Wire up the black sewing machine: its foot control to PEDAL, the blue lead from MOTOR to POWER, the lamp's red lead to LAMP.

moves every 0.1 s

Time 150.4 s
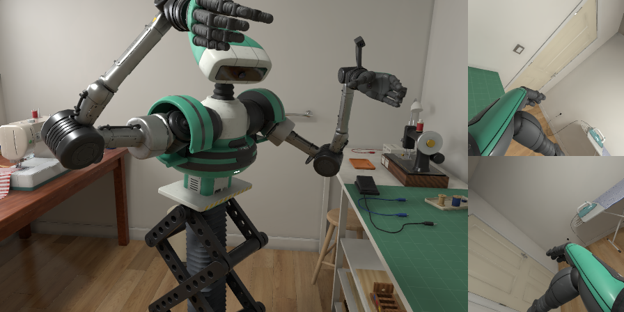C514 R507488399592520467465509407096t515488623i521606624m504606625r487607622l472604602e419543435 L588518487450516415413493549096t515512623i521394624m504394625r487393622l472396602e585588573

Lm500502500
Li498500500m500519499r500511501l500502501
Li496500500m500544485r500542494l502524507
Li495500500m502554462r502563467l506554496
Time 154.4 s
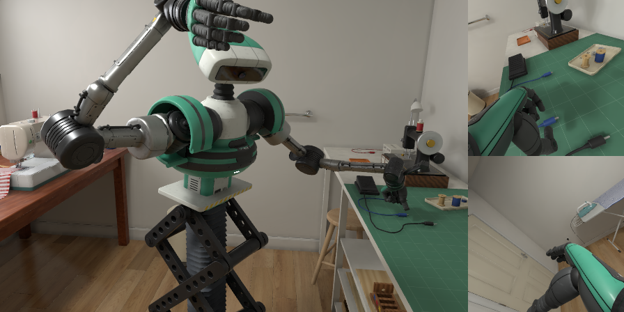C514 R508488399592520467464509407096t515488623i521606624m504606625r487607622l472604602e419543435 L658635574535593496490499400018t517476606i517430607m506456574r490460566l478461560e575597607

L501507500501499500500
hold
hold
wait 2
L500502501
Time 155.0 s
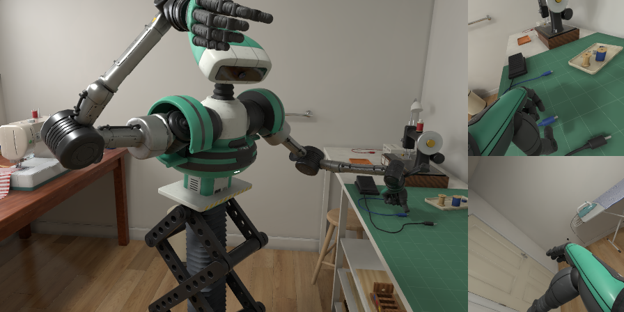C514 R508488399592520467465509407096t515488623i521606624m504606625r487607622l472604602e419543435 L658636574536593497491500400018t517476606i517430607m506456574r490460566l478461560e575598606

L500504502
L501505502
L501505502
L501505502
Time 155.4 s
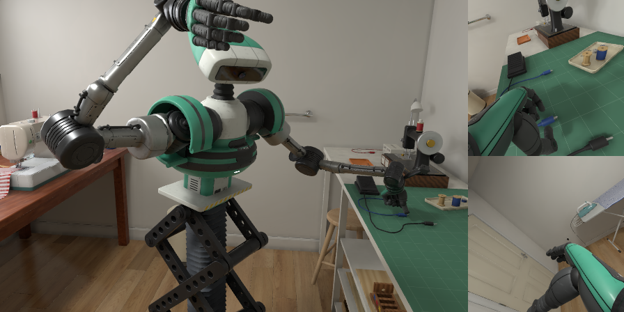C514 R508488399592520467465509407096t515488623i521606624m504606625r487607622l472604602e419543435 L658638575536593497491500400018t517476606i517430607m506456574r490460566l478461560e575598606

L500505503
L501505503
L501505502500501500500
L501505501
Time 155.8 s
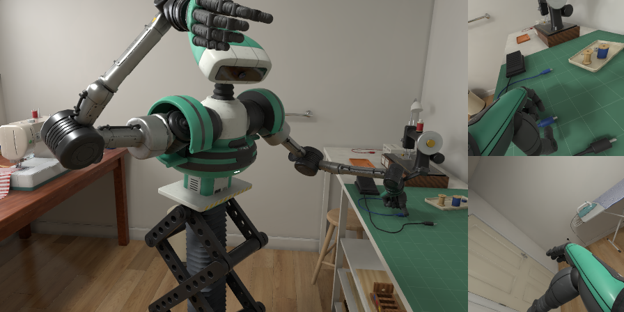C514 R508488399592520467465509407096t515488623i521606624m504606625r487607622l472604602e419543435 L659640576536593496490500400018t517476606i517430607m506456574r490460566l478461560e574598606

L500505501
L500505501
L500505501
L500506500
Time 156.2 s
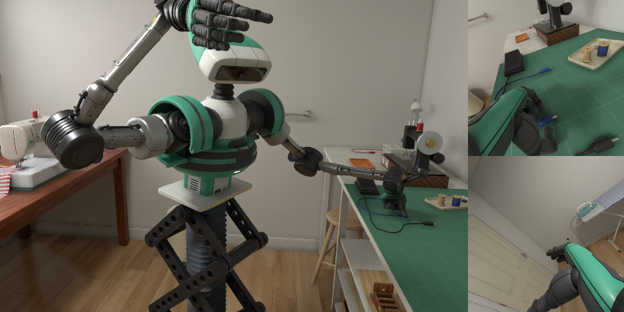C514 R508488399592520467465509407096t515488623i521606624m504606625r487607622l472604602e419543435 L659642576535593496490500401018t517476606i517430607m506456574r490460566l478461560e574599606

L500506500e501499501
L500506500
L500505501
L500505500
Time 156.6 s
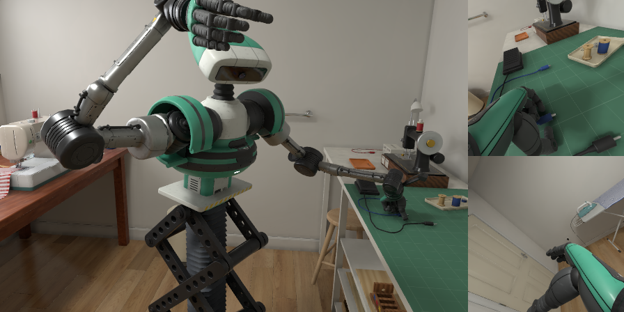C514 R508488399592520467465509407096t515488623i521606624m504606625r487607622l472604602e419543435 L659644576535593496490500401018t517476606i517430607m506456574r490460566l478461560e574599607

L500505500
L500500500
hold
hold
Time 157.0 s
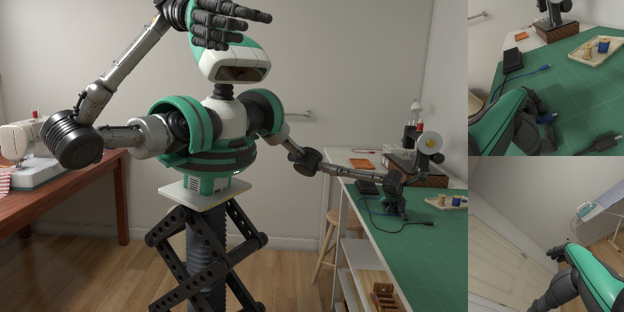C514 R507488399592520467465509407096t515488623i521606624m504606625r487607622l472604602e419543435 L659645576535593496490500401018t517476606i517430607m506456574r490460566l478461560e574599607

hold
Lt500500501
hold
Lt500499500i500501500
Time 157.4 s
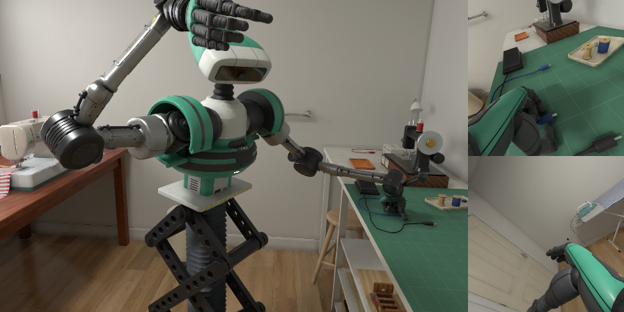C514 R507488399592520467465509407096t515488623i521606624m504606625r487607622l472604602e419543435 L659644576536593496490500401018t517476607i517430607m506456574r490460566l478461560e574599607

L499500500t500495500i500504501
hold
L499500500t500496500i500505500
Li501505500
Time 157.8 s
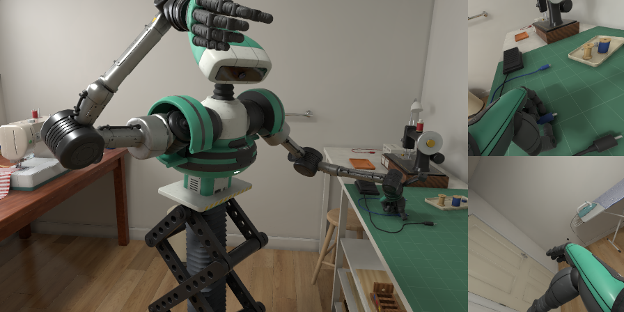C514 R508488399592520467465509407096t515488623i521606624m504606625r487607622l472604602e419543435 L659645576536593496490500401011t517471606i517435608m506456574r490460566l478461560e574599607

Lt500498500i501505500
Lt500498500i501505500
Lt500497500i500505500
Lt500497500i500505500
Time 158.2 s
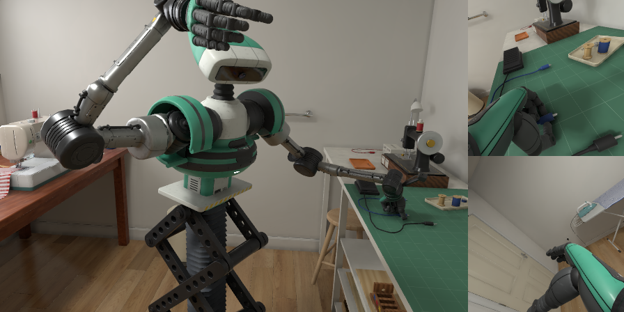C514 R508488399592520467465509407096t515488623i521606624m504606625r487607622l472604602e419543435 L658645576535593496490500401005t517469606i518441608m506456574r490460566l478461560e574599607

Lt500497500i500505500
Lt500499499i500502498
Lt501491495i502509494m500500498r500499498l501500498
Lt502484491i503515489m500500497r500500497
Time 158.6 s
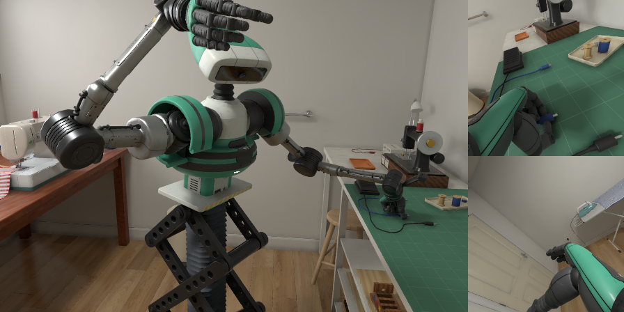C514 R508488399592520467465509407096t515488623i521606624m504606625r487607622l472604602e419543435 L658645576535593496490500401002t517467605i519443607m506456573r490460565l479461558e574599607

Lt502487494i503512493m500500497r500500497l501500497
Lt501493497i501508496m500500497r500500497
Lt501494497i501507497m500500497r500500497l501500497
L499497501m500500497r500500497
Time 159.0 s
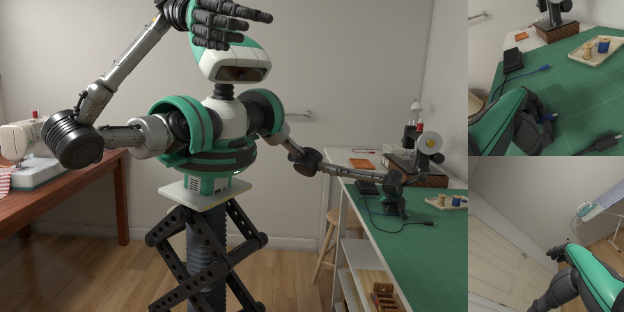C514 R508488399592520467465509407096t515488623i521606624m504606625r487607622l472604602e419543435 L658645576535593496490500401002t518466606i518443608m506456569r490460561l479461555e574599607

L498490502500500499500m500500497r500500497l500500498
L495480505500500497500i502508495m500500497r500500497l500500498
L492466507500500495500
L490456509499500494500t501493496i502509495m500500497r500499498l500499498
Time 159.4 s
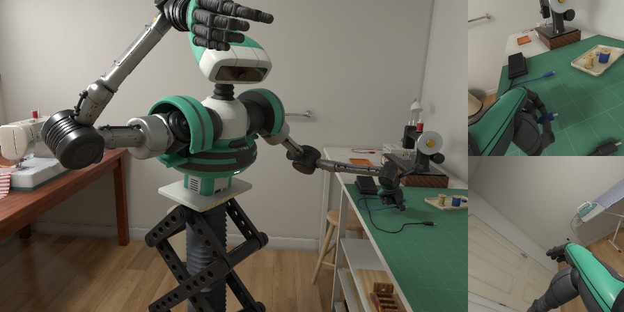C514 R508488399592520467465509407096t515488623i521606624m504606625r487607622l472604602e419543435 L656635578540592496490500401002t518466606i519443608m506456566r491460558l479461553e573598611

L489450511499500493500t501491495i502511494
L489449513499500493500t501489493i502513492m500499498e499485525
L489449515499500493500t501487492i501514490r499499499l500499499e499482525
L489448517499502493500t502485491i501516489
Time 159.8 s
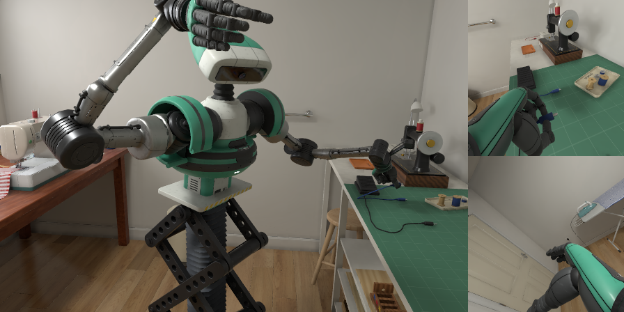C514 R508488399592520467465509407096t515488623i521606624m504606625r487607622l472604602e419543435 L652614583549587494489500401001t518465605i520443607m506455563r490459557l478459551e572593621

L489445521498505491500t502483490i503517488r500499499l500499499
L488443524498508489500r500498499
L488443526498509489500i504517489
L488443527498509489500
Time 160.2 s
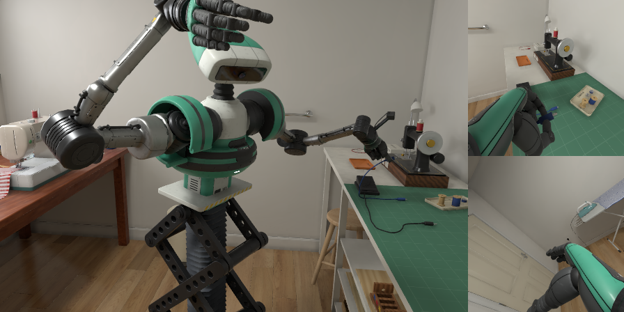C514 R507488399592520467465509407096t515488623i521606624m504606625r487607622l472604602e419543435 L648591592560579486478499402001t518465605i519443607m506455563r490457556l478458551e565585634

L489443527497508489500
L490443528497508488500
L491443527497508488500
L492446525498506489500e491507501
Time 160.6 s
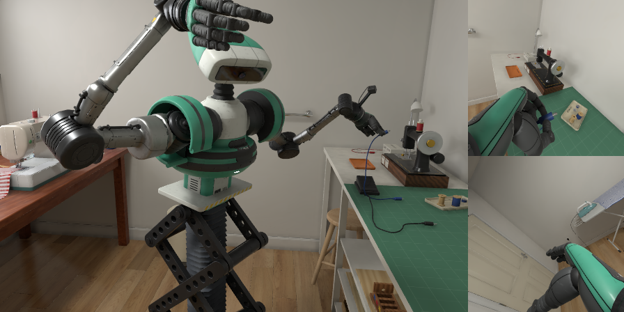C514 R508488399592520467465509407096t515488623i521606624m504606625r487607622l472604602e419543435 L644568603569567475467499406001t518465605i519443607m506455563r490457556l478458551e556589638

L494452520498504490500t502485491e498501501
L496458516497502490500t501486492i503515491m500500499e502499500
L496461514496501490500t501491495i502511494m500499499r500499499l500499500e504499498
L496461513496500490500t501495497i502508496
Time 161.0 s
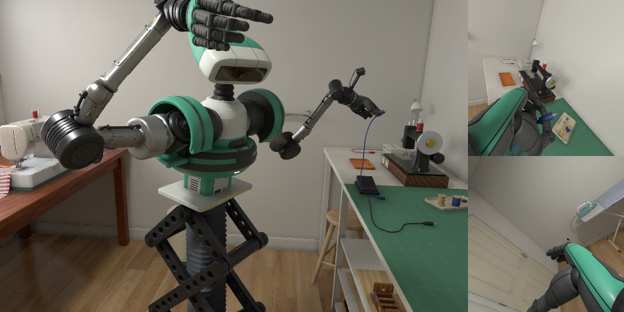C514 R508488399592520467465509407096t515488623i521606624m504606625r487607622l472604602e419543435 L643551609577556470464500407002t518465605i518443608m506455562r490456555l478458550e557590638

L497460512497499490500
L498461511496499490500
L499461511496500490500
L501461512496500490500e508489502
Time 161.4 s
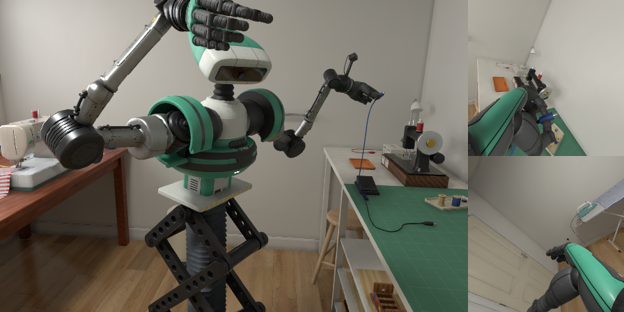C514 R508488399592520467465509407096t515488623i521606624m504606625r487607622l472604602e419543435 L642534613584544467464500407002t519466606i520443608m506454562r490456555l478458550e561587637

L503461514496500490500
L505462515497500491500
L507463515498500495500
L510463516
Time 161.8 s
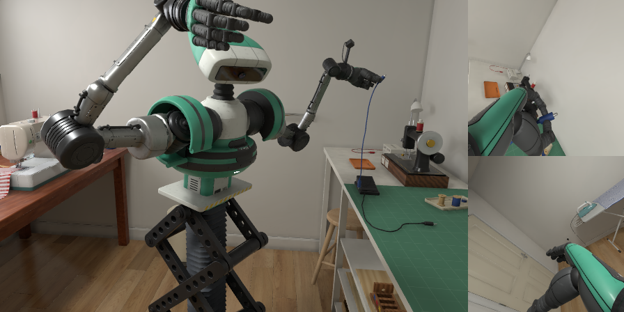C514 R508488399592520467465509407096t515488623i521606624m504606625r487607622l472604602e419543435 L645519619587535466464500407002t519466606i520443608m506454562r490456555l478458550e565580638

L513464518
L516465519t500494496i500509494m500501501r500501500l500501500
L517467520t501491495i501511493
L516470518t501489494i502513492
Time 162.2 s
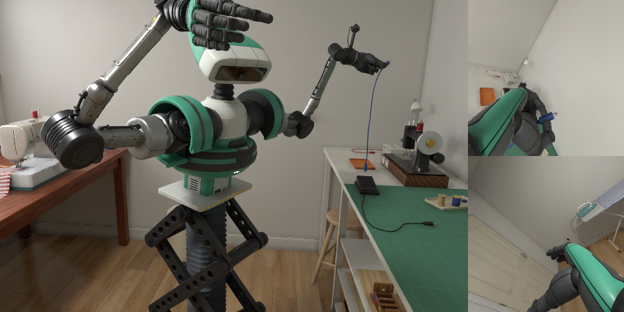C514 R508488399592520467465509407096t515488623i521606624m504606625r487607622l472604602e419543435 L651505627587535466464500407002t519466605i520443608m506455563r490457555l478458550e569567640

L513477514t501487493i503515490
L509484509t501485492i502516489
L504492504
Lt501490495i502512493m500499499r499499500l501499500
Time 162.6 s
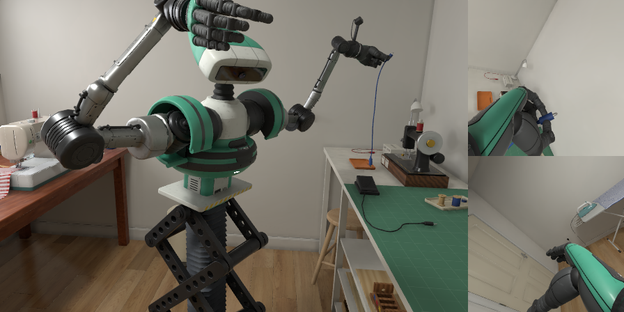C514 R508488399592520467465509407096t515488623i521606624m504606625r487607622l472604602e419543435 L654500630587534466464500407001t518465605i519443607m506455563r490457555l478458550e570560641

Lt500494497i501508496r499499499
L500500500r500499500
Li500508495
Lt501494497
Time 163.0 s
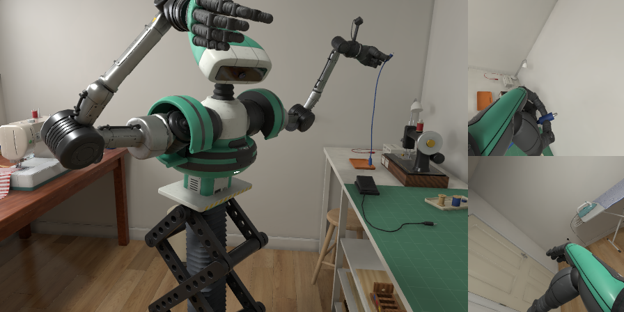C514 R508488399592520467465509407096t515488623i521606624m504606625r487607622l472604602e419543435 L654500630588534466464500407002t518466606i518443608m506454562r490456555l478457550e570560641

hold
hold
hold
hold
